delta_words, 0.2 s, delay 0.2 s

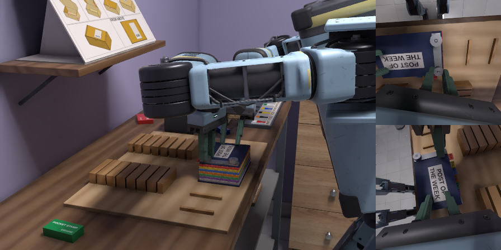R 118 428 1173, -18 82 -55, -95 0 31, 32. L 47 422 1059, 0 100 0, -57 0 -82, 21. Base. Camera 1357, 0 31 95, 100 0 0

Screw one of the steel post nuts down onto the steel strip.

R down 2 tipaway 0 L right 1 down 1 near 1 cw 49 close 9 B500500500
